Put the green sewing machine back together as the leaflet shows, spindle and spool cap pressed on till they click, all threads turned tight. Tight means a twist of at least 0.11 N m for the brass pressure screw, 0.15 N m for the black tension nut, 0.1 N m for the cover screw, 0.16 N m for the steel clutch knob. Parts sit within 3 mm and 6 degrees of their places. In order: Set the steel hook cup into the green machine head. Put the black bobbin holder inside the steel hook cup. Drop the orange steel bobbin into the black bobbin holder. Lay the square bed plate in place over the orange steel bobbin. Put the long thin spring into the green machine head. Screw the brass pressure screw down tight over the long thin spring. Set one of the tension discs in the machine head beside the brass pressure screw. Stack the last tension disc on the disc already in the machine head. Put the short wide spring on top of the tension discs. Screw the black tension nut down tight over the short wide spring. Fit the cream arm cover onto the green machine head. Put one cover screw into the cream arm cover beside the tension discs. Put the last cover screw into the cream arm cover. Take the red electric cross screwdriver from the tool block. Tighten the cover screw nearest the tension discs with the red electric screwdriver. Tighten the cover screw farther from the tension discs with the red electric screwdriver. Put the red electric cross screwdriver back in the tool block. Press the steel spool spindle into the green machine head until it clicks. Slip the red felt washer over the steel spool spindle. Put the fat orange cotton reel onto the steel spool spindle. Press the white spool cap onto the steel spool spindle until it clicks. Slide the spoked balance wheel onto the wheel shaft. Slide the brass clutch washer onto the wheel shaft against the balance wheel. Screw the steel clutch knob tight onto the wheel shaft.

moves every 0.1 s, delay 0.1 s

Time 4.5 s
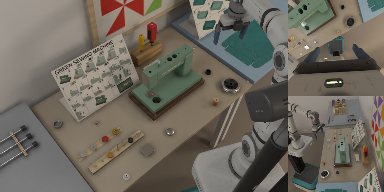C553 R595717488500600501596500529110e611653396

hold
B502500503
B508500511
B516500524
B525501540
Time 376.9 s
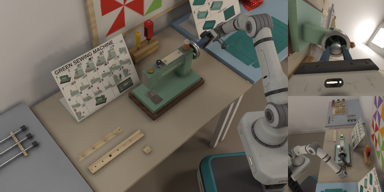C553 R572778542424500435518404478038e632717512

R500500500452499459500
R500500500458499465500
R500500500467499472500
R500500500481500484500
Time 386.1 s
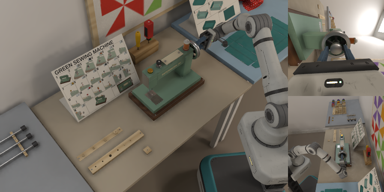C553 R572778542424500435515403483049e632717512

R500500500545500539500
R500500500545500539500
R500500500545500539500
R500500500545500539500
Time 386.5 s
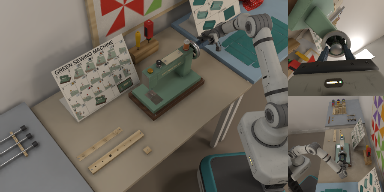C553 R572778542424500435557451434049e632717512

R500500500545500539500
R500499500544500539500
R500499500544500539500
R500500500545500539500
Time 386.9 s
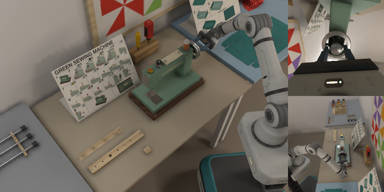C553 R572778542424500435562532428049e632717512

R500500500545500539500
R500500500545500538500
R500500500545500538500
R500500500545500539500
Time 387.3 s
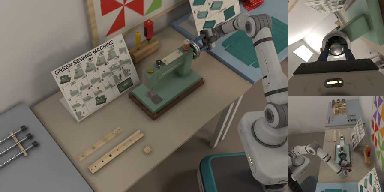C553 R572778542424500435526591469049e632717512

R500500500545500539500
R500500500545500539500
R500499499545500539500
R500500500544500539500
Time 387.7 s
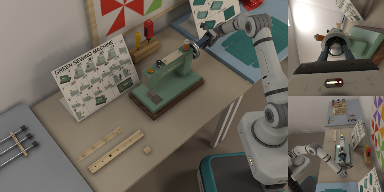C553 R572778542424500435474591531049e632717512

R500500500544500539500
R500500500545500539500
R500499500545501538500
R500500500544501538500
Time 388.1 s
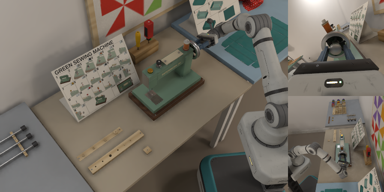C553 R572778542425500434438532571049e632718512

R500500500539500534500
R500500500532500528500
R500500500519500516500
hold
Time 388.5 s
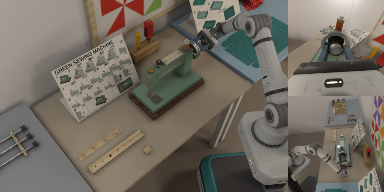C553 R572778542424500434440461570049e632717512

R500500500501500501500
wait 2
R500500500500500500460
R500500500498500498460
R500500500490500491460
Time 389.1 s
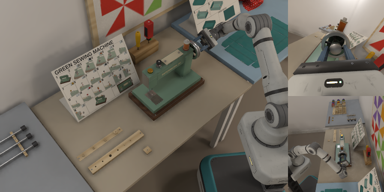C553 R572778542424500435442453567049e632717512

R500499500481500483500
R500499500468500472460
R499498501458500464500
R499498501453500459500
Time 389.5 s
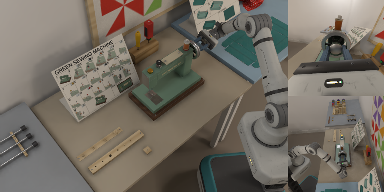C553 R572778542425500434435485575039e632717512

R499498501452500458500
R499498501451500458500
R499499501451500458500
R498499502451500458500
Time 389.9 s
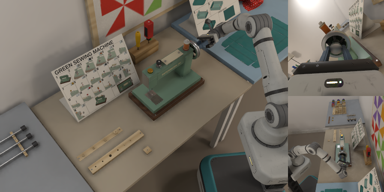C553 R572778541425500434451567556039e632717512

R498499502451500458500
R498499502452501458500
R498500502452501458500
R498500502451501458500
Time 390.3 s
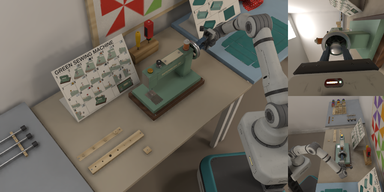C553 R572778541425500434504600496039e632717512

R498500502451500457500
R498501502451500457500
R498501502452500457500
R499501502452500457500
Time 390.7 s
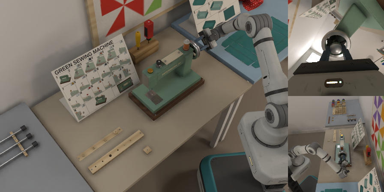C553 R572778541425499434553558438039e632717512

R499502501452500457500
R499502501452500457500
R499502501452500457500
R499502501452499457500
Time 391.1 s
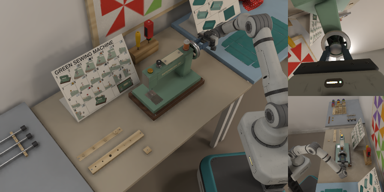C553 R572778542424499435563473427039e632717512

R500501500451499457500
R500501500451500457500
R500501500451500458500
R500501500452500458500
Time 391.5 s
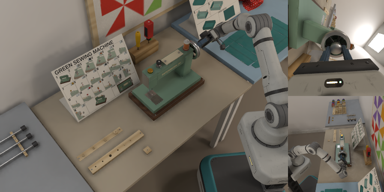C553 R572778542424500435525408471039e632717512

R500500500453499459500
R500500500459499464500
R500500500467500472500
R500499500481500483500
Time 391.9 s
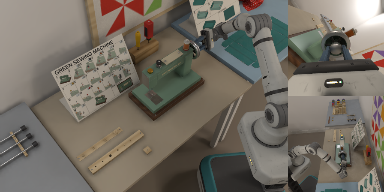C553 R572778542424500434471410533039e632717512

hold
R500499500499500499500
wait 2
R500499500500500500510
R500499500501500501509
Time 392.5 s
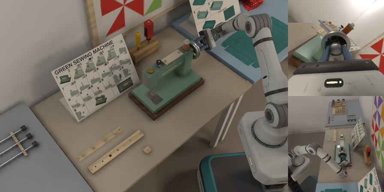C553 R572778542424500435459422548039e632717512

R500499500508500507500
R500500500518500515500
R500500500530500526500
R500500500540500534500
